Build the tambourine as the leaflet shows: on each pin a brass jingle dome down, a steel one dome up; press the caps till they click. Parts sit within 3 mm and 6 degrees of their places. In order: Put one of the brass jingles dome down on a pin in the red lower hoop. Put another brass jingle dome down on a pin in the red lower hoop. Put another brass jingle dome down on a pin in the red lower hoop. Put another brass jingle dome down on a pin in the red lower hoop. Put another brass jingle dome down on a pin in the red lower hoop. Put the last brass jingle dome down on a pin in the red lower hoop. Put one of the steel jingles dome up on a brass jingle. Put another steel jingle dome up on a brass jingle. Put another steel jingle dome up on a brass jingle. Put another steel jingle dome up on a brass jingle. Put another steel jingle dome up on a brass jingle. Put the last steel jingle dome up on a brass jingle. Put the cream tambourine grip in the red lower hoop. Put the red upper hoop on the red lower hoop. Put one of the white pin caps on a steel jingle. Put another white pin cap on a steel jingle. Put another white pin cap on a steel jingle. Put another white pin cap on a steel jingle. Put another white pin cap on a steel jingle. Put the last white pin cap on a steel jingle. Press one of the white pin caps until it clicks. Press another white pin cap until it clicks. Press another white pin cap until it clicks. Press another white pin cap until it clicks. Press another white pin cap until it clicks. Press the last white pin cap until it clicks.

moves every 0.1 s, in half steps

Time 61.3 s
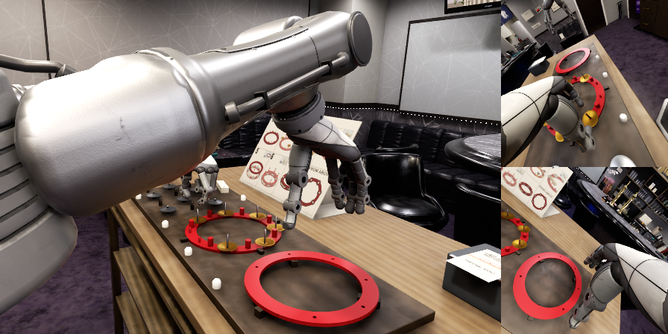C514 R525546378500600500580500560104t509490633i525612635m507613635r489613631e464513288 L466575467490599490429500571027t515479622i517419623m507453580r489457571e384510543

L471490521500464500500
L471494521500464500500
L470498519500462500500
L470498519500462500500
L471500518500462500500
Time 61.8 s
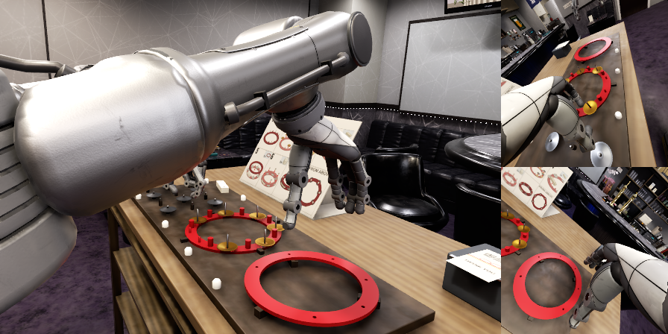C514 R525546378500600500580500560104t509490633i525612635m507613635r489613631e464513288 L459574472494599488410500543027t515479622i517419623m507453580r489457571e373509547

L471502518500462500500e469510512
L471502518499462498500
L471504518500464500500
L472508520500464500500
L474514519500462500500
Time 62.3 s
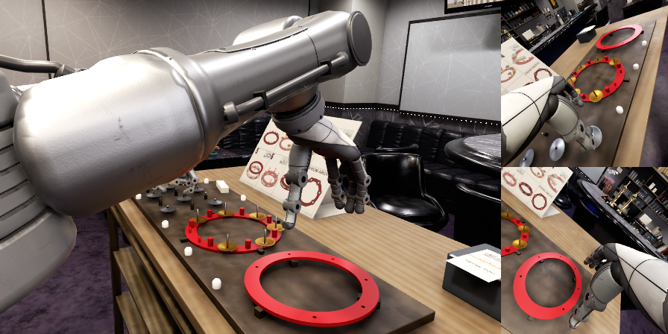C514 R525546378500600500580500560104t509490633i525612635m507613635r489613631e464514288 L453574477498599487401500514027t515479622i517419623m507453580r489457571e365513550

L474520519500462500500
L478524514500466500500e500504500
L483528507500470500500e514460492
L489528505500476500500e528418480
L492526503500484500500e528442480
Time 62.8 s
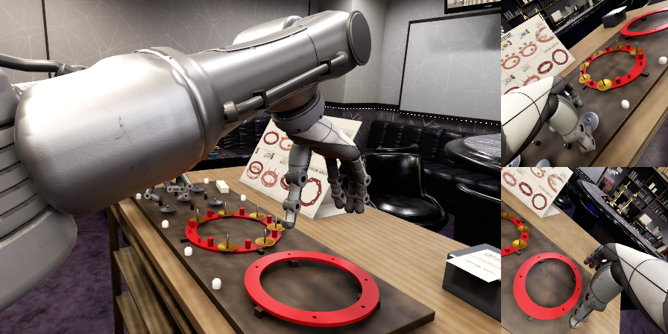C514 R525546378500600500580500560104t509490633i525612635m507613635r489613631e464513288 L448581480503599486402500481027t515479622i517419623m507453580r489457571e366508549

L495524504501490502500
L496522501
L498514501
L498506501
hold
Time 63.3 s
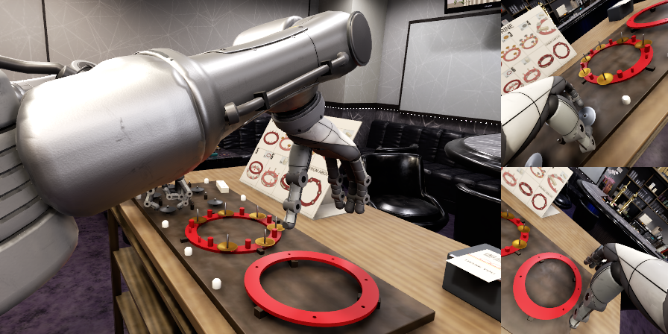C514 R525546378500600500580500560104t509490633i525612635m507613635r489613631e464514288 L448586481503599487403500477027t515479622i517419623m507453580r489457571e368507548

L497500500
hold
Lt501498500i500502500
Lt501494500i500505500
Lt502491500i501508500
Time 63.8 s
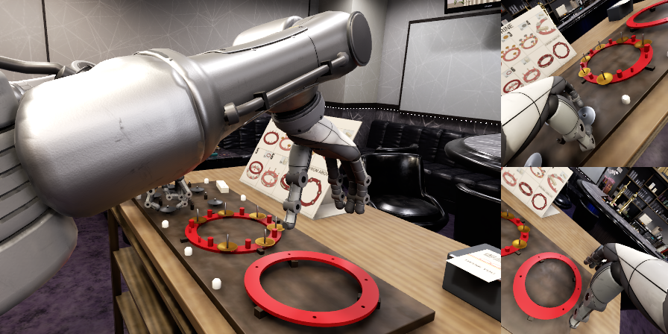C514 R525546378500600500580500560104t509490633i525612635m507613635r489613631e464514288 L448586481503599487403500477022t515476622i517422623m507453580r489457571e368507548

Lt500499500i500501500
Lt500498499i500502499m500500499r500500499
Lt500497499i500503499m500500497r500500497
L498500501t500495499i501505499m500500496
Lt500495499r500500497
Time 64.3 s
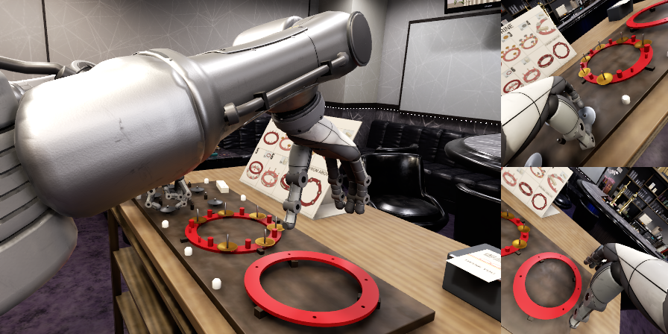C514 R525546378500600500580500560104t509490633i525612635m507613635r489613631e464514288 L448586481503599487403500477020t515475622i517424623m507453577r489457568e368507548

Lt500495499m500500497r500500497
Lt500494499i500504499m500500497
Lt500494499i500505499m500500497r500499497
Lt501493499i501506499m500500497r500499497
L498498501t501493499i501505499m500500497r500499497
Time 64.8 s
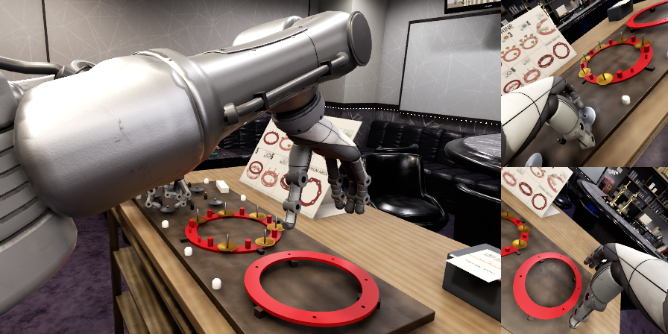C514 R525546378500600500580500560104t509490633i525612635m507613635r489613631e464514288 L448586481503599487403500477019t516475622i518426623m507453573r489456564e368507548

L498496501t501494499m500500497r500499497
L498490501t500494499m500499497
L497482500t500495499r500499499e501482494
L498472497499498498500i500504499e505450486
L503464493500496500500m500500501r500500501e516418474
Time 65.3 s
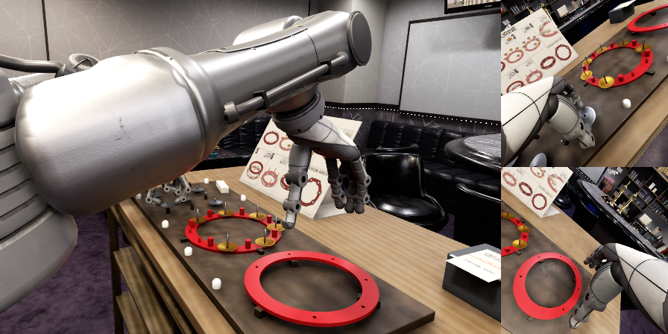C514 R525546378500600500580500560104t509490633i525612635m506613635r489613631e464514288 L448582481504599486403500476019t516474622i517425623m507452569r489454562e368502547

L513456483500492500500e529418465
L522456469500488500500e545440463
L537466452500484500500e572462456
L550478437500482500500e597470443
L561488424502478499500m500500501r500500501e616482429
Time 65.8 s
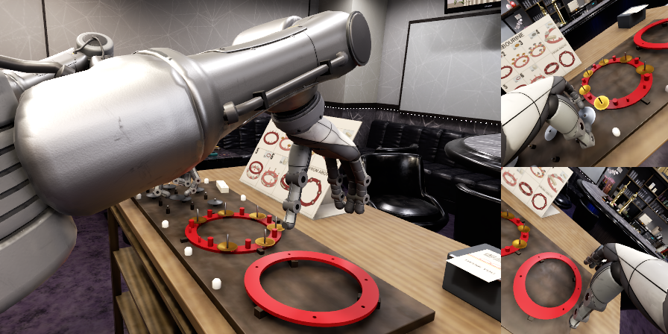C514 R525546378500600500580500560104t509490633i525612635m507613635r489613631e464514288 L457574469505599486407500463019t516474622i517425624m507452570r489455562e383487536

L565494419502474499500e620488416
L565498416500472500500e614494408
L565498416500470500500e605496400
L565498416502470499500e596498394
L564498417502472499500e585502392
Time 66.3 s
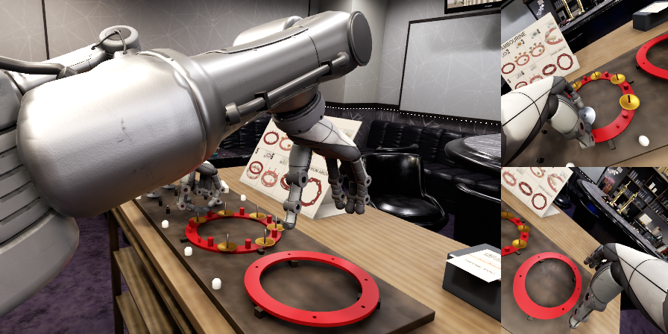C514 R525546378500600500580500560104t509490633i525612635m507613635r489613631e464514288 L475574447508599489420500441019t516474622i517425624m507452571r489455563e410485512

L562498418500476497500e573508396
L558500424500478497500e563514403
L552506435500482497500e551518417
L540510449499486498500e538522433
L524516468499492498500e526522457
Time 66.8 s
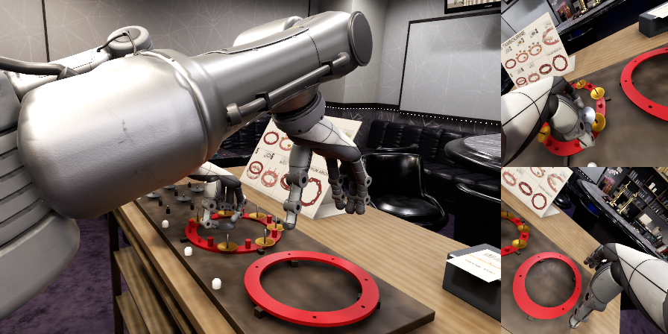C514 R525546377500600500580500560104t509490633i525612635m507613635r489613631e464513288 L489576430510599490431500428019t516474622i517425624m507452571r489455563e425488489

L511516485
L504510495502498499500
hold
L497498500499500498500
hold
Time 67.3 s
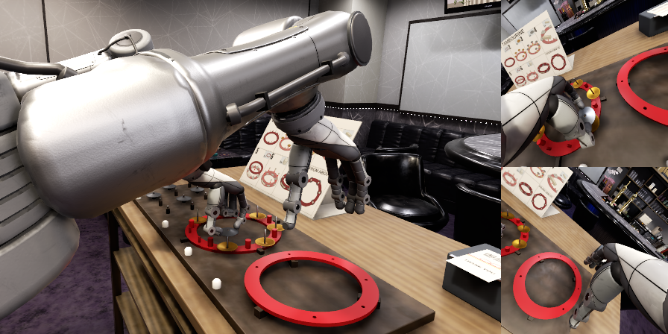C514 R525546377500600500580500560104t509490633i525612635m507613635r489613631e464513288 L490578429510599491432500427019t516474622i517425624m507452571r489455563e427490485

L497498502
hold
L497500502
L495500504
L495504504
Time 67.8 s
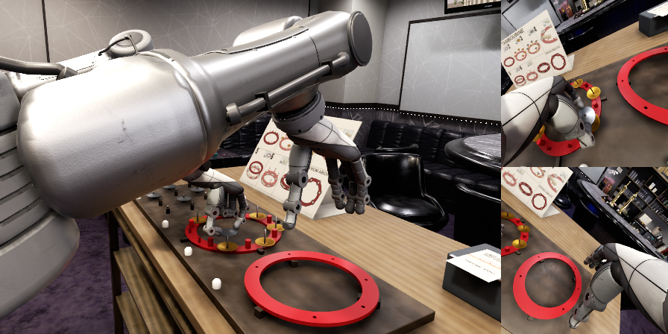C514 R525546377500600500580500560104t509490633i525612635m507613635r489613631e464514288 L490578429510599490432500427019t516474622i517425624m507452571r489455563e427490486

L497508502
L497510500
L497510500
L497510502
L497510502
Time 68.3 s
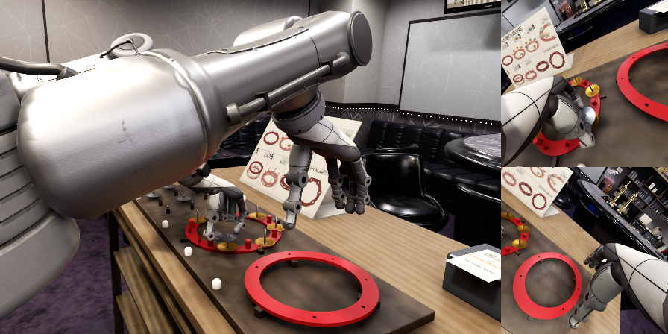C514 R525546377500600500580500560104t509490633i525612635m507613635r489613631e464514288 L490581429510599490432500427019t516474622i517425624m507452571r489455563e428492486

L496510501
L497510500
L498508501
L498508501
L497508502
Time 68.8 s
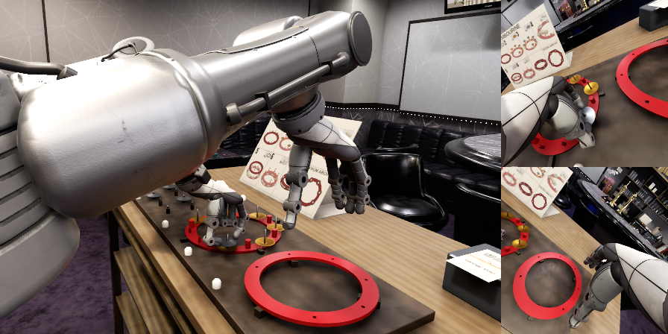C514 R525546378500600500580500560104t509490633i525612635m507613635r489613631e464513288 L490584429510599490431500427019t516474622i517425624m507452571r489455563e429494486

L496508501
L497506500
L498502501
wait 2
Lt500496499
Lt500498499i500501499m500500503r500501502
Lt500502500i500497500m500500506r500501505
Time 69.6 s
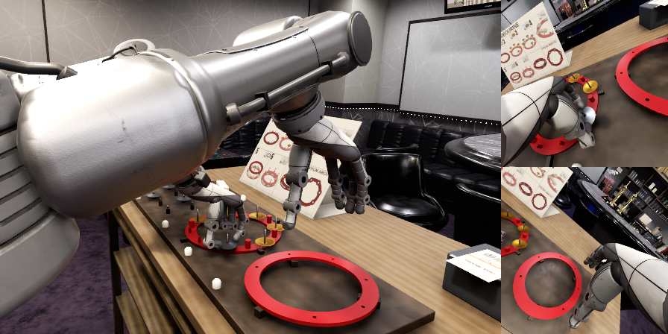C514 R525546378500600500580500560104t509490633i525612635m507613635r489613631e464513288 L490585429510599490432500427019t516474622i517425624m507452572r489455564e429495486

L498494501t499505500i499495500m500501508r500502507
L497480500t499506500i499494500m500500506r500501506
L495464504500502500500i499497500e492476499
L493454517500508500500t500502500i500499500m500500501
L490450534500518500500
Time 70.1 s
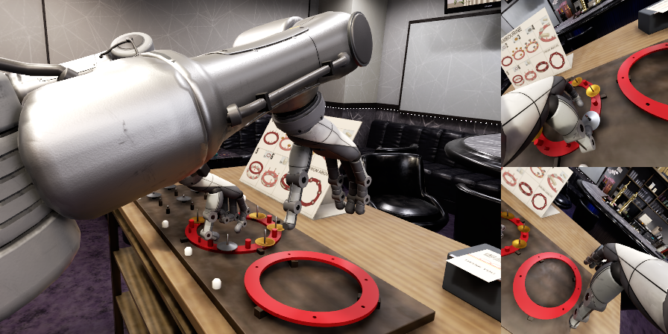C514 R525546378500600500580500560104t509490633i525612635m507613635r489613631e464514288 L490581430510599490431500428027t515479622i517419623m507453580r489457571e427491488

L487460561500528500500t500499500
L484476581500534500500
L481490587500538500500e442498598
L482496582500538500500e441502589
L482496577500538500500e438506584
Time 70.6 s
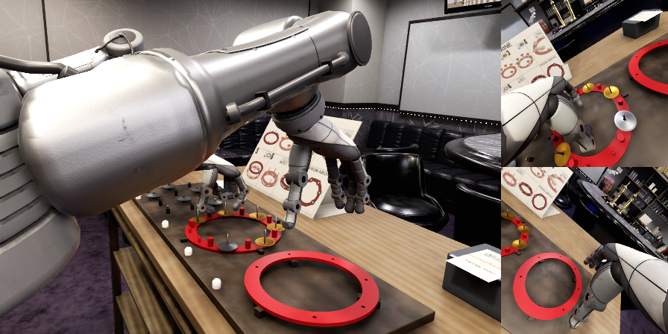C514 R525546378500600500580500560104t509490633i525612635m507613635r489613631e464514288 L486574449507599488412501453026t515479622i517420623m507453580r489457571e413487510

L483498576498538501500e437512580
L485498575498538501500e435510571
L485500575500538500500e437508563
L484500573500538500500e439502552
L485496572500538500500
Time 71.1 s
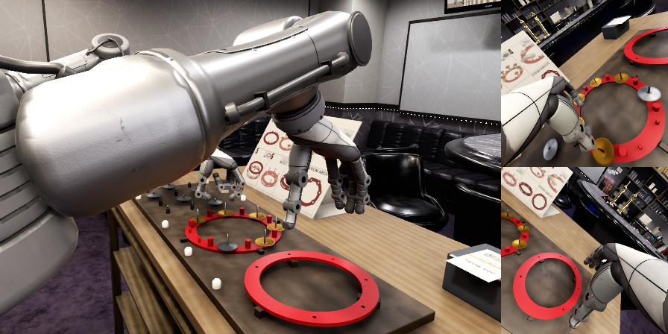C514 R525546378500600500580500560104t509490633i525612635m507613635r489613631e464514288 L483574468502599487401500486026t515479622i517420623m507453580r489457571e396488528

L484498573498538501500
L483498576498538501500
L483502579498538501500
L484506583500538500500
L486518579502536499500e491480494
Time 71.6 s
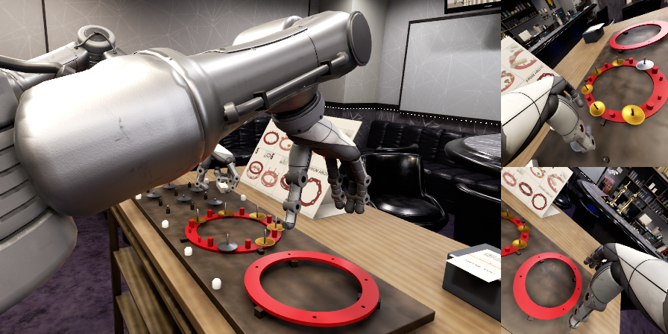C514 R525546378500600500580500560104t509490633i525612635m507613635r489613631e464514288 L479575488496599486402499521026t515479622i517420623m507453580r489457571e384482532

L489532567502530499500e492534523
L489548543500524500500e499562533
L491550521500516500500
L494538505
L496520498
